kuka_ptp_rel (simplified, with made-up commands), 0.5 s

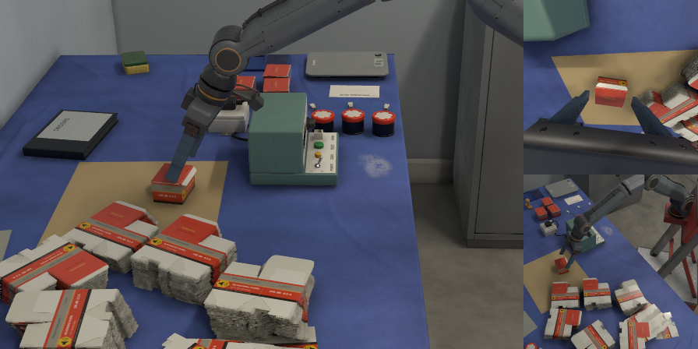R joints -42 46 72 -5 36 10, 708 552 78, 35 25 -90, -58 81 0, 100. Torso joints 509. Camera -613 1407 896, 68 -55 -48, -64 -77 -4

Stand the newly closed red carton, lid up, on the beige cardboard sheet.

PTP_REL {A1 0.04, A2 -4.64, A3 1.80, A4 0.97, A5 3.57, A6 -0.79}
